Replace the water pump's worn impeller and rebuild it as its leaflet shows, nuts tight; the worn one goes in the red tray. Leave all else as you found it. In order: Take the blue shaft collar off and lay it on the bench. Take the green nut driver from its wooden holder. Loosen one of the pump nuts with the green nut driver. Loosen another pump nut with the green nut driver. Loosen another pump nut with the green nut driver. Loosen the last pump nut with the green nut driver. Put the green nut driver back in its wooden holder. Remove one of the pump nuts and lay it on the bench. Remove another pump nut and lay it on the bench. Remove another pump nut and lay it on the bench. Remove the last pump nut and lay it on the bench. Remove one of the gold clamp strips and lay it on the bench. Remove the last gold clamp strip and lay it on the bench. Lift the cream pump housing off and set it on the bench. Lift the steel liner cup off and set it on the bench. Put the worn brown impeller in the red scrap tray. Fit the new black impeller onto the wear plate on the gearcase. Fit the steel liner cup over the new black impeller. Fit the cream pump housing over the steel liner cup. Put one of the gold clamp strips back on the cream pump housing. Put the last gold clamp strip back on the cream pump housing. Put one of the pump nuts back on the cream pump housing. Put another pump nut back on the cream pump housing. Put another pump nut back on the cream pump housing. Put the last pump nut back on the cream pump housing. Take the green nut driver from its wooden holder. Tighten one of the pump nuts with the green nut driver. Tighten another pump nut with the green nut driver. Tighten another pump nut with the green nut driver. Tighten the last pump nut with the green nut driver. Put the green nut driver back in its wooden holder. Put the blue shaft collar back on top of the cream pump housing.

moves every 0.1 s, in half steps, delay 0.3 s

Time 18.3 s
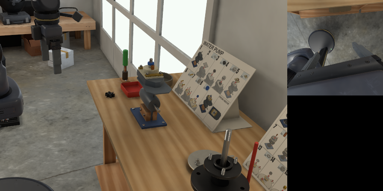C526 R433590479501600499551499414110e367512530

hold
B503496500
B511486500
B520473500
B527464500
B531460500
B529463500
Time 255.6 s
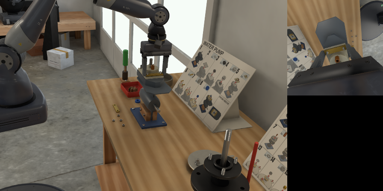C526 R514621549500600500405500469071e436531539

R498500500500500500513
R498498500
hold
hold
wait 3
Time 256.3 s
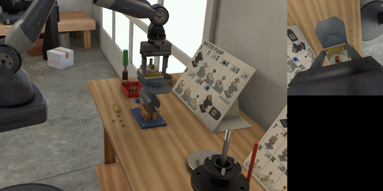C526 R514621549500600500405500469071e436531539

hold
R498490498
R498480498500498500500
R494460501500486500500
R487442508500472500500
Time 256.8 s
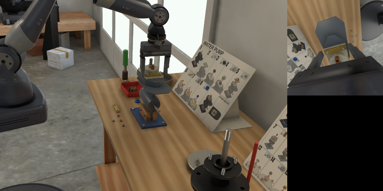C526 R514621549500600500405500469084e436531539

R467438523500458500500
R447450536502446500500
R427490550502442500500
R416534557500442500500
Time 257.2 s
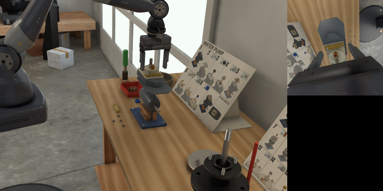C526 R513613550500600500409500459084e433528539

R418570557500442502500
R425592552500442502500
R434606545500442502500
R443612539500444500500
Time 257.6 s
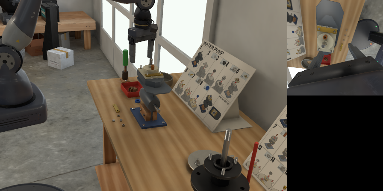C526 R498611560501600500433500426084e421521542

R449620534502442500500
R456620529502442500500
R461624524502442500500
R472618518502446500500
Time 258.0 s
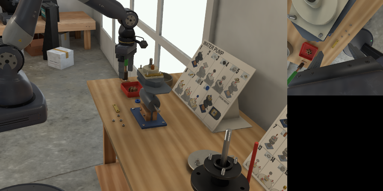C526 R484634571500600499471499404084e422522548

R481598511500452500500
R489572506500464500500
R494538501502480500500
hold
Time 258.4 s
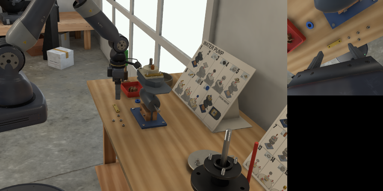C526 R476660576500600500513500401084e432532556

R500498498500500500500
hold
hold
R500510500
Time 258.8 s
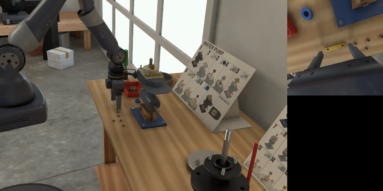C526 R475671577500600500531500405084e438537559

R502520500
R500520498
R500514498
R500508498
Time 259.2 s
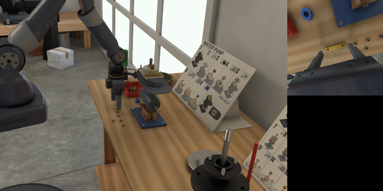C526 R475671577500600500531500405084e438538560

R500506500500500500460
R498502498500500500460
R498500498500500500460
R500498498500500500460
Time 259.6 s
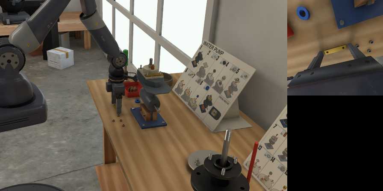C526 R475675577500600500530500405084e440540561

R500500500500500500490
R498500500500500500490
R498500498500500500490
hold
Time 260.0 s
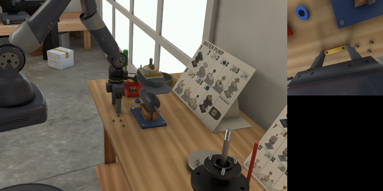C526 R475675577500600500531500405072e440541561

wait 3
R500490500
R500476500500502500500
R500456498502516500500
R497436496500534500500
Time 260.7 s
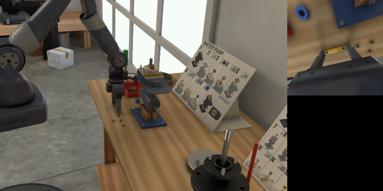C526 R475675577500600500530500405071e440541561

R499410492500550500500
R500390490500562500500
R506380485500566500500
R513376482498568500500
